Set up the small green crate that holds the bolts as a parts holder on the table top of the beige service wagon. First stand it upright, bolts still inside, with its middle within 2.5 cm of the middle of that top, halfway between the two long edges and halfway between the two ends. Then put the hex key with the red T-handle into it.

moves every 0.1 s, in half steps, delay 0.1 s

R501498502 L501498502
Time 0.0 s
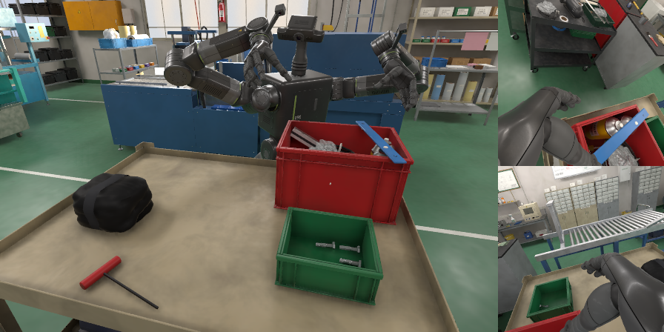C526 R519534445550565443432489428096t515488623i521606624m504606625r487607622l472604602e441535507 L617553476447554435416461537096t515512623i521394624m504394625r487393622l472396602e676555557

R480494504499498508500t500506501i500494501m500494500r500494500l500496502
R447490507496494524500t500511501i500489501m500488500r500488500l500491504
R425490506494488533500t500511501i500488501m500488500r500488500 L501500502
R422494502493486536500t500512500i500488500m500488500r500488500
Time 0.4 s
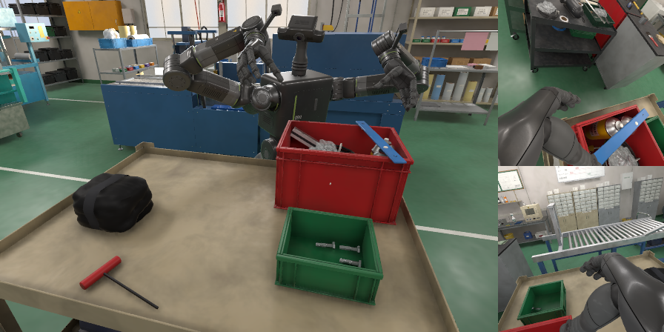C526 R512533446545569443436481426086t515496624i521596626m504597625r488598622l472598605e439540507 L617552476447555435416461537096t515512623i521394624m504394625r487393622l472396602e676555557

R429500495493484536500t500512500i500489500m500488500r500488500l501495503
R440504492492482535500t500512500i500490500m500488500r500488500l501490503
R450508486492480535500t500512500i500489500m500488500r500488500l500485502
R459512481492478535500t500511500i500489500m500488500r500489500l500485501
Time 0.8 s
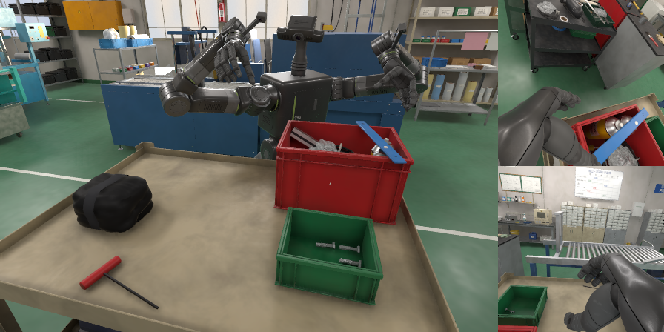C526 R497534445535575444452463420057t515511624i521583626m504582625r488582622l473588609e437560498 L616553477447555435416461537096t515512623i521394624m504394625r487393622l472396602e676555557

R467516478492476532500t500509500i500495500m500495500r500495500l500494500e545594435
R473522476493476529500t500502500i500496500m500496500r500496500l500495500e537580460
R479526474493476529500t500502500e523570481
R485526471491474528500t500505499i500494499m500497499e521562488
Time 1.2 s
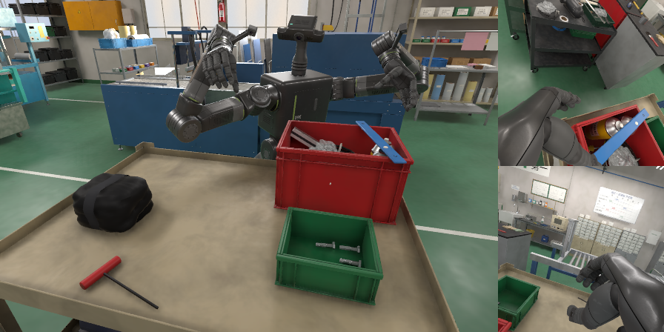C526 R490538440527579446476451416040t515520624i521574626m504574625r488574622l472576609e445580485 L617553476447555435416461537096t515512623i521394624m504394625r487393622l472396602e676555557

R489528468491472528500t500502500i500499500m500499500e522562490
R495530465493470526500
R503534462492468525500
R507536461493468523500t500499500
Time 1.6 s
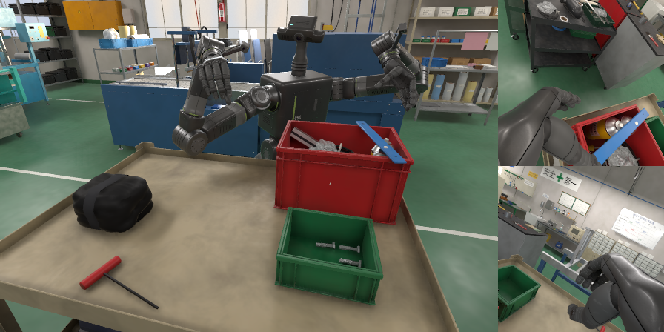C526 R487545433524581447503444417036t515522624i521572626m504572625r488573622l472575609e450592483 L617553476447555435416461537096t515512623i521394624m504394625r487393622l472396602e676555557

R511538460493468523500
R514538457492468522500
R519542454494466521500
R522544451494466521500
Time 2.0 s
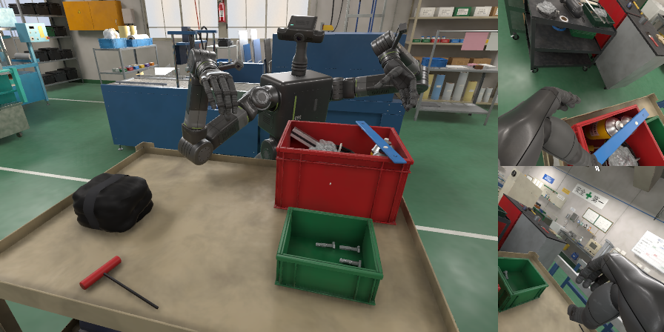C526 R490553424523582448531443424036t515521624i521572626m504572625r488573622l472575609e454600482 L617553476447555435416461537096t515512623i521394624m504394625r487393622l472396602e676555557

R525544451494466521500
R528544452495466519500
R532544451495466519500
R534546450495466517500
